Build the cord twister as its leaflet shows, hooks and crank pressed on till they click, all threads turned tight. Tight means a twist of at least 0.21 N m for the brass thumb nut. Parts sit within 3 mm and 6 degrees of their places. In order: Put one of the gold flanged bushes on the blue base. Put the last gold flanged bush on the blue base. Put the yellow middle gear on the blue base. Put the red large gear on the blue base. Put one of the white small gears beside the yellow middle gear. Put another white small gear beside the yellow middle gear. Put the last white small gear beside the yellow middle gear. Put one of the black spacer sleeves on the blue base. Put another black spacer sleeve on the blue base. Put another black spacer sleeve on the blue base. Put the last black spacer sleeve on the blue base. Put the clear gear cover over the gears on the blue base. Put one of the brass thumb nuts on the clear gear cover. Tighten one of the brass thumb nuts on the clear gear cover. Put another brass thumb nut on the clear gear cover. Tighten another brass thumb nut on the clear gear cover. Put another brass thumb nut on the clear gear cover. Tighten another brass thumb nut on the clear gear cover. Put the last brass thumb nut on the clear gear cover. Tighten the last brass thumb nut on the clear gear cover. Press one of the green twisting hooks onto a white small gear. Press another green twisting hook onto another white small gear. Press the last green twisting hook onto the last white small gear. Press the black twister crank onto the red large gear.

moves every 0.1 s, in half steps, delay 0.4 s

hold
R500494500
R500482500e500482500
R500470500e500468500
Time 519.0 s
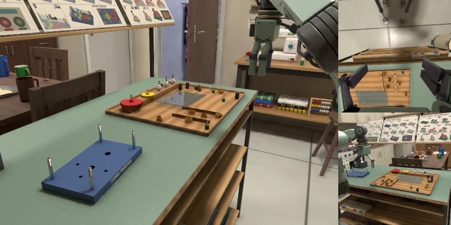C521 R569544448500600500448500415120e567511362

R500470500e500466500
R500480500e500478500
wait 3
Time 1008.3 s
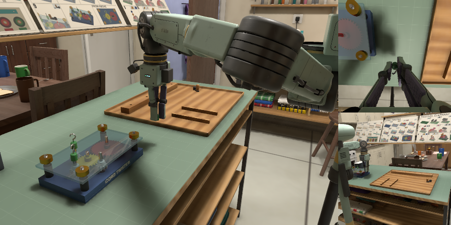C521 R487571425500600500534500594013e536516349

R441490416499442502500
R444490422499444502500
R448490427499448502500
R456500436499456502500
R470514454497468500500
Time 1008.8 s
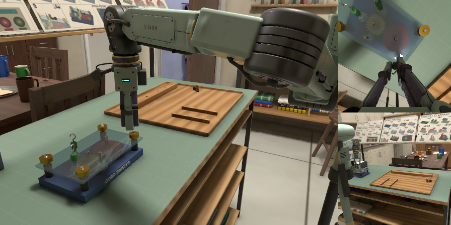C521 R471568402500600500480500598013e541514346

R483518477497484500500
R493518492500494500500
R499510502
hold
hold
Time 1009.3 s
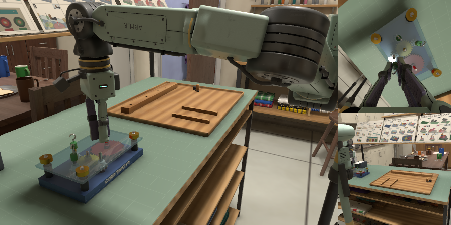C521 R459568386501600499443501582013e540514347

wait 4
R500502500
R501506498499500502500
R501510498
R501512498500500503500
R498512499
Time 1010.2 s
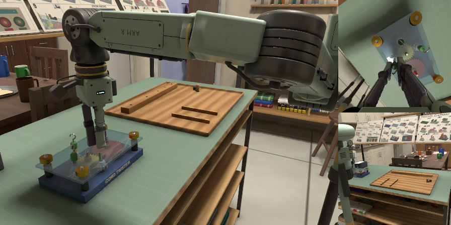C521 R459570386500600500443500582013e540515347

R498510499
R500510500
R502510501
R500510500
R500510500
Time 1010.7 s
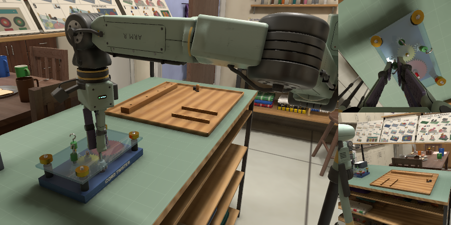C521 R459573386499600500443500582013e541516346

R500510500
R500510500
R500510500
R500514500
R500518500
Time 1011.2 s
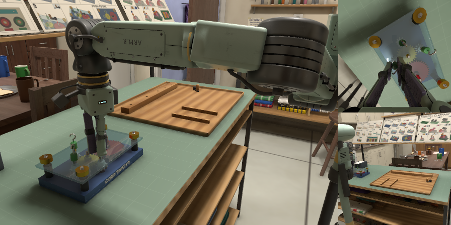C521 R459576386499600500443500582013e541517345

R500522500
hold
hold
R499502502
hold
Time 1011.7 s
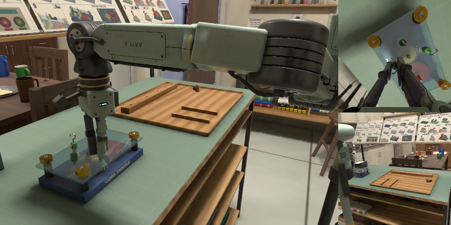C521 R459576386498600500443499582013e541517345

hold
R500502500
hold
hold
R500500500
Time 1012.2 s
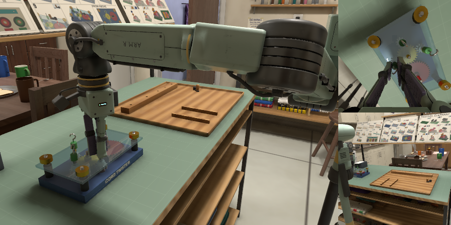C521 R459576386499600499443500582013e540517345

R500496500
R500492500
R500490500
R500500500
hold
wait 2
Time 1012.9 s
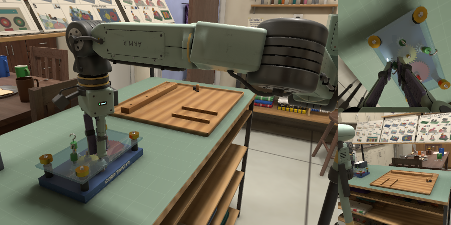C521 R459576386499600500443500582013e541517345

hold
hold
R500502500
R500502500500500500512
R500502500
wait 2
R500496500
R500474500
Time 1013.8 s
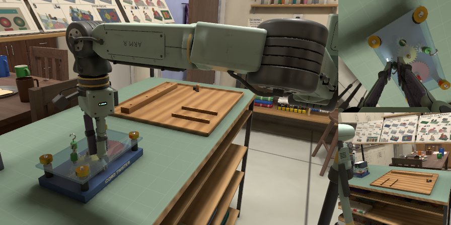C521 R459576386499600500443500582017e541517345

R500448500
R502432504
R505434514500502500509
R516454545500510500500
R528478575500518500500e484510508
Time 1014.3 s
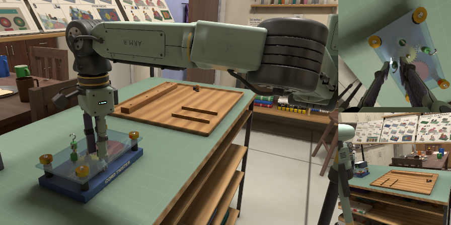C521 R459572386499600500443500582025e541515346

R536494594498524499500e477520507
R539504600498526499500
R540504606501526498500
R541504607501526498500
R540504606501526498500
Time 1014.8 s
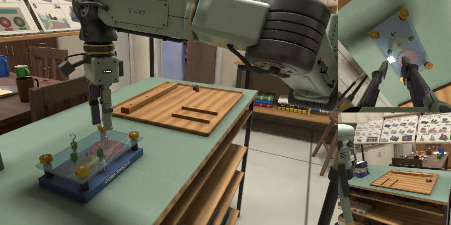C521 R464560397498600500451499587034e539513349

R541506607501526498500
R541506607501526498500
R541504604500524500500
R541504604502524501500e453516552
R542504606503526500500e445534559
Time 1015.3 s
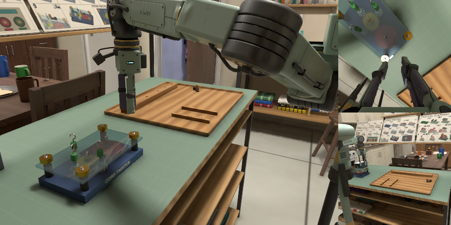C521 R475561429499600499476500597034e531511357

R540506606501526498500e449524567
R539506603500524500500
R541504610500526500500
R541504607501526498500
R541504607501526498500
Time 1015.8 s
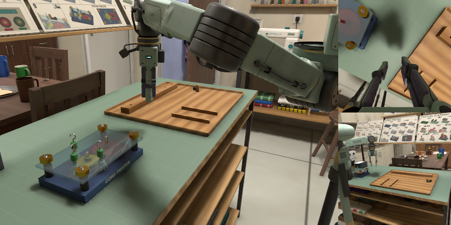C521 R485563454499600500497500600034e518514373

R541504604502526501500
R541504604502526501500
R541504604501526498500
R540504606501526498500
R540506606502524501500
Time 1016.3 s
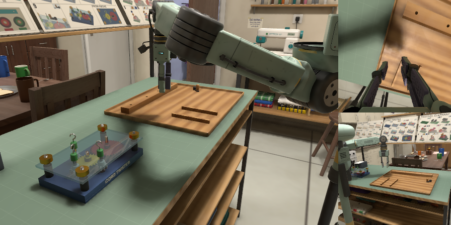C521 R496564483500600500520501598034e510513397

R541506604502524501500
R541504604502526501500
R540504606502526501500
R540504606502526501500
R541504607502526501500
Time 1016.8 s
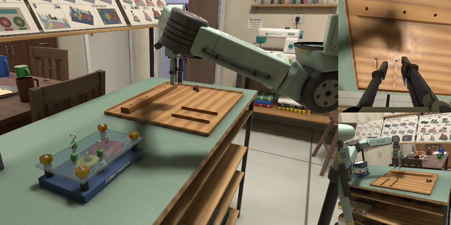C521 R507565511500600500543501590034e508514424

R539506603502524501500
R539506603503524500500
R540506606503526500500
R538504605502526501500
R538506605502526501500
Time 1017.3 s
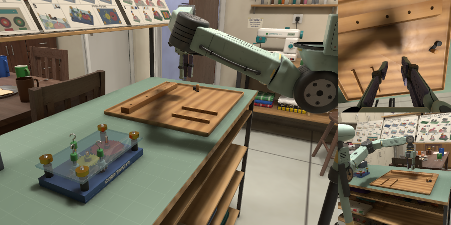C521 R518566540500600499563501577034e516517453

R533518591502522501500
R525530570502516501500
R511542541502510501500
R501546516
R496538502
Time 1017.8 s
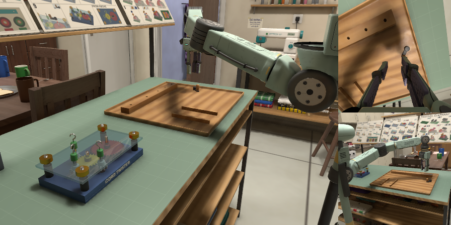C521 R529568567501600499580500561034e537523481

R497520500
R498508499
hold
hold
hold
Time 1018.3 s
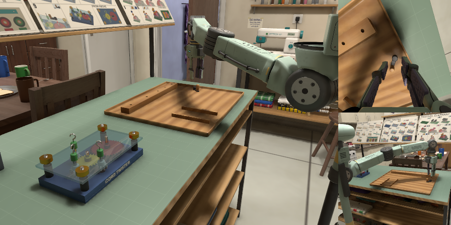C521 R532578575500600500583500556034e541528486

hold
R500518500500500500492
R500536500
R500544500
R498536499
R498530499502498501500
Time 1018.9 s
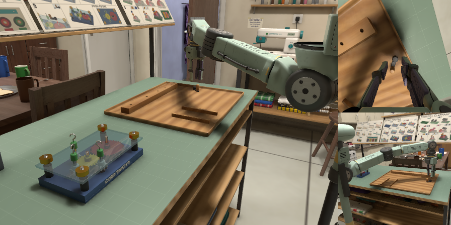C521 R532578575500600500583500556034e540529485

R500526500
R499520502500500500500
R499514502
R500506500
hold
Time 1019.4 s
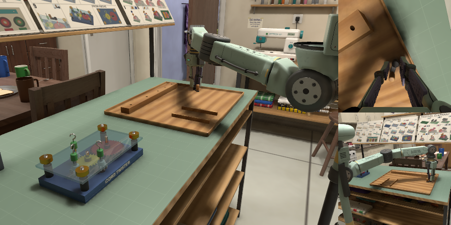C521 R531588574500600500583500556026e537533484

hold
R500500500500500500484
hold
hold
hold
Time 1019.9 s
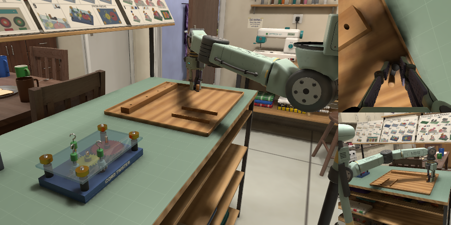C521 R531591575500600500583500556026e537534484

hold
hold
hold
hold
R496478489500502500500
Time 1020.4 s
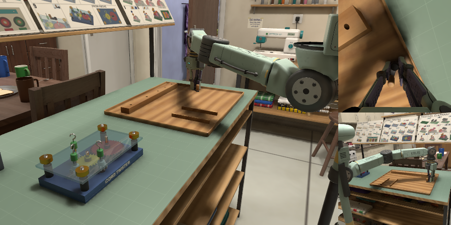C521 R531591575500600500583500556018e537534484

R489460471
R474460442500506500500
R462478415500510500500
R456486400498512499500
R455488397498512499500
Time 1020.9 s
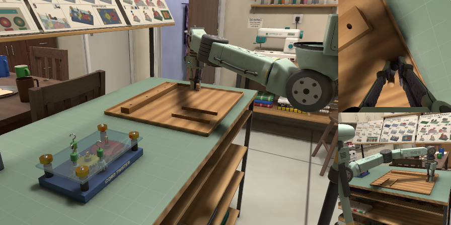C521 R530587572499600500583500555018e534531482

R455488397498512499500
R455488397498512499500
R454488399497512498500
R456488400497512498500
R456490400498512499500
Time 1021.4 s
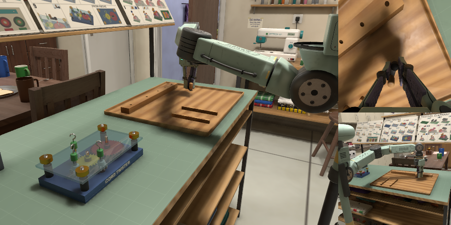C521 R518582544498600501589501545018e515526456

R455488397498512499500
R454488396498512499500
R456488400498512499500
R454488399498512499500
R454488399498512499500
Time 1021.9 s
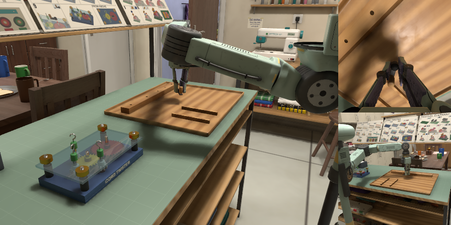C521 R508579520499600501593501536018e506523429

R456490400498512499500
R456488400498512499500
R456488400500512500500
R456488400499512502500
R455488397497512500500
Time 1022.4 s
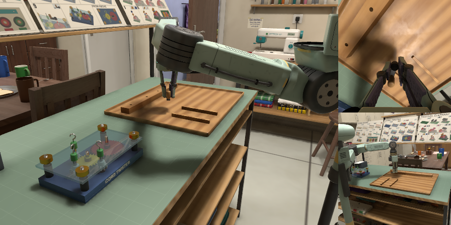C521 R496576493500600501597500526018e506522403

R457490401498510499500
R454490399500510500500
R454488399500512500500
R456488400498512499500
R456488400497512500500
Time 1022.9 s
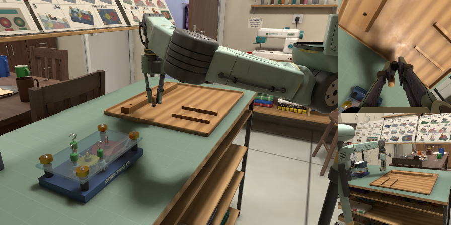C521 R483572464500600501599500514018e511523380

R456490400499512502500
R457490399500512500500
R456490400500512500500e535490458
R454488402499510502500e536472467
R458488404499510502500
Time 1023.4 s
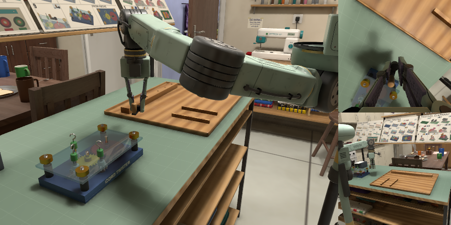C521 R472570439499600501600501504018e520525364

R463490411499510502500
R471504432500508500500
R478514453498506499500
R487518475
R496516489
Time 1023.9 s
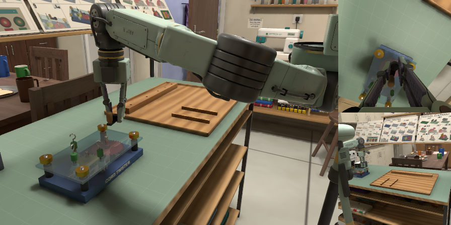C521 R461567414499600501600501494018e528523354

R500510497499500502500
hold
hold
hold
hold
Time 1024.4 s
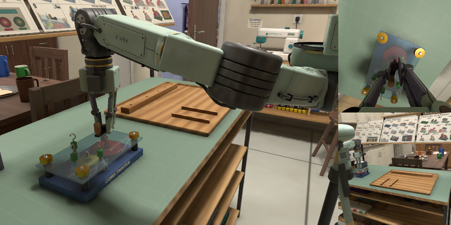C521 R458570407500600500600500491018e529525353

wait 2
R500502500
R500508500501502498500
R500512500501504498500
R500512500
R502510501
R500510500
R500510500
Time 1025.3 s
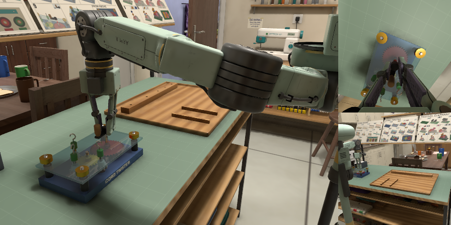C521 R458572407500600501599500489018e528526352

R500512500
R500512500
R500516500
R500514500
R500510500
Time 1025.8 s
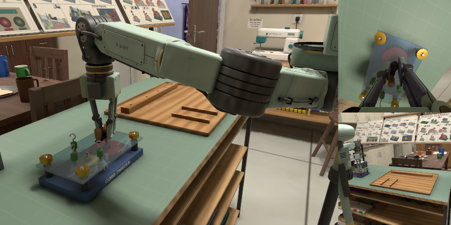C521 R458574407500600501599500489018e528527352

R500514500
R500520500
R500524500
R500526500
R499526502
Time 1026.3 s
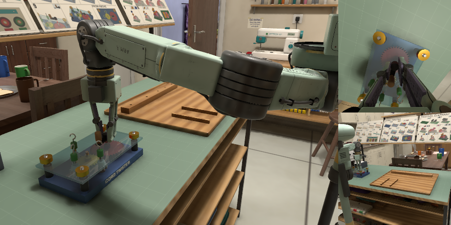C521 R458576407500600501599500489018e529528352

R499524502
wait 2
R499520502
R499516502
R499512502
R499508502
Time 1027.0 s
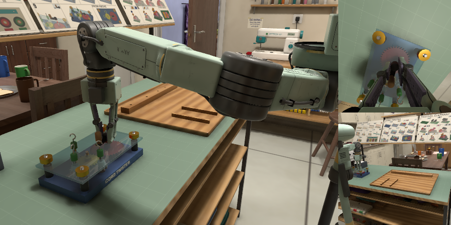C521 R458577407500600501599501489018e529529352

R499504502
R499500502
R500496503
R500492503
R500500500
hold
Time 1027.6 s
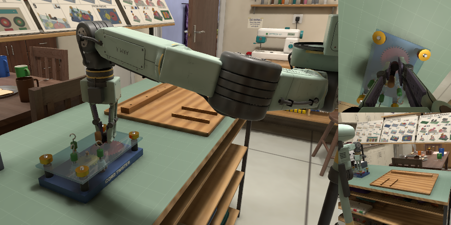C521 R458577407500600500599500489018e528529352

hold
hold
hold
hold
hold
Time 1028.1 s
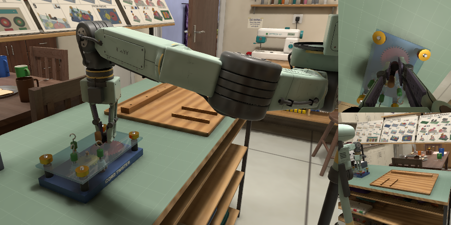C521 R458577407500600501599500489018e528529352

hold
R500500503500500500512
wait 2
R500500500
R501496498
R503476500
R507452500
R520432500
R536422500
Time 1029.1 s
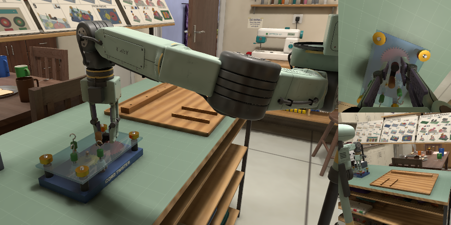C521 R458577407500600501599500489030e528528352

R542426502
R542436502
R533450503
R524464501
R514478501
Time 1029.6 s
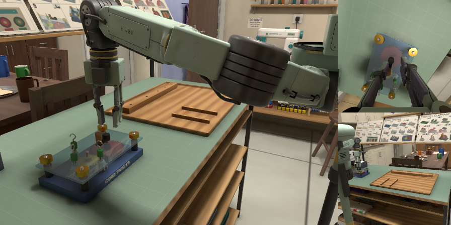C521 R463561407500600501599500489030e532520351

R507490500
hold
R500500500
hold
hold
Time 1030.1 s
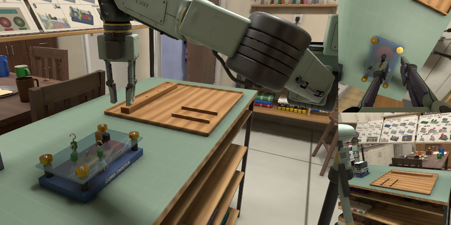C521 R470551408500600501599500489030e535516350

hold
hold
hold
hold
hold
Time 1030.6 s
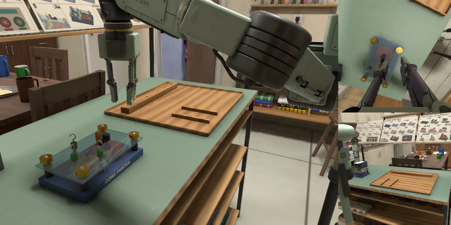C521 R470550408500600501599500489030e535516350

hold
hold
hold
hold
hold
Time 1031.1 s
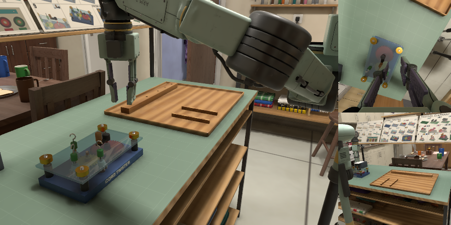C521 R470550408500600501599500489030e535516350

done
